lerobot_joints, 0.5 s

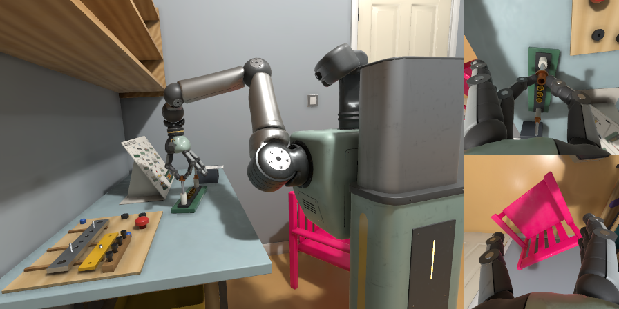R joints -18 141 18 97 -74 46 30, 485 -430 134, 0 0 -100, 0 100 0, 126, tips 0 -75 145, 23 74 147, 0 74 147, -23 74 147. L joints 146 -13 106 113 67 51 59, 377 458 140, -3 -4 -100, 33 94 -4, 11, tips 0 15 145, 23 -91 139, 0 -13 147, -23 -86 140. Torso joints 446. Base. Camera -491 492 338, 95 -26 -15, -27 -96 -6
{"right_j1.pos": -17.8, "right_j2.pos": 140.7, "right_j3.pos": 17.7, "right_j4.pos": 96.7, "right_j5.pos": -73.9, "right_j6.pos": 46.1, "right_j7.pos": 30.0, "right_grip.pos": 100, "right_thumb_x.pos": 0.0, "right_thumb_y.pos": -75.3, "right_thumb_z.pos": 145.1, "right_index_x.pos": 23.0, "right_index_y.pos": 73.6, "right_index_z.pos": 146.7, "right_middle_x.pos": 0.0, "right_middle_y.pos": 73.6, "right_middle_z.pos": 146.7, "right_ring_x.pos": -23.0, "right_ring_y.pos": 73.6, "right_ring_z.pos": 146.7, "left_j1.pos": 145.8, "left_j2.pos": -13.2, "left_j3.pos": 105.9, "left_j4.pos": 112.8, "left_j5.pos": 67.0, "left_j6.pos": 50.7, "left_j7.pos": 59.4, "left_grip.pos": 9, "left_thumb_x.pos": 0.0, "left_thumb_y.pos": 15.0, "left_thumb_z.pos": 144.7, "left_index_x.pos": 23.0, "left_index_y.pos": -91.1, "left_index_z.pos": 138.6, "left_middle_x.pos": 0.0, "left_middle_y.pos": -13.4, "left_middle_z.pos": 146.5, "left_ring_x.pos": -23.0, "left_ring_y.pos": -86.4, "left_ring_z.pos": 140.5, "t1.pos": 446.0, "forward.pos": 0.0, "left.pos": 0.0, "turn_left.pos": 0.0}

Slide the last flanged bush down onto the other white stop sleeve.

{"right_j1.pos": -17.7, "right_j2.pos": 140.7, "right_j3.pos": 17.7, "right_j4.pos": 96.7, "right_j5.pos": -73.9, "right_j6.pos": 46.0, "right_j7.pos": 30.0, "right_grip.pos": 100, "right_thumb_x.pos": 0.0, "right_thumb_y.pos": -75.3, "right_thumb_z.pos": 145.1, "right_index_x.pos": 23.0, "right_index_y.pos": 73.6, "right_index_z.pos": 146.8, "right_middle_x.pos": 0.0, "right_middle_y.pos": 73.6, "right_middle_z.pos": 146.8, "right_ring_x.pos": -23.0, "right_ring_y.pos": 73.6, "right_ring_z.pos": 146.8, "left_j1.pos": 141.8, "left_j2.pos": -13.0, "left_j3.pos": 106.2, "left_j4.pos": 116.1, "left_j5.pos": 65.1, "left_j6.pos": 45.0, "left_j7.pos": 55.9, "left_grip.pos": 0, "left_thumb_x.pos": 0.0, "left_thumb_y.pos": 11.4, "left_thumb_z.pos": 143.3, "left_index_x.pos": 23.0, "left_index_y.pos": -94.0, "left_index_z.pos": 136.3, "left_middle_x.pos": 0.0, "left_middle_y.pos": -5.9, "left_middle_z.pos": 143.9, "left_ring_x.pos": -23.0, "left_ring_y.pos": -86.5, "left_ring_z.pos": 140.4, "t1.pos": 446.0, "forward.pos": 0.0, "left.pos": 0.0, "turn_left.pos": 0.0}
